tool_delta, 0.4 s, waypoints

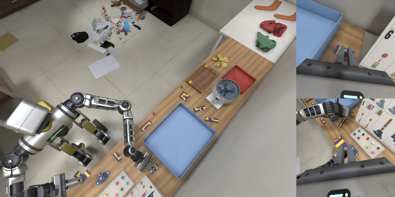R -349 874 -80, 73 64 24, 31 0 -95, 10. L 46 1033 -27, 70 55 -45, -55 0 -84, 10. Base. Camera 1090, 1 91 41, 100 -1 0

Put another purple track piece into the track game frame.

R500500500500500500490 L504517447480500514490 B499500500
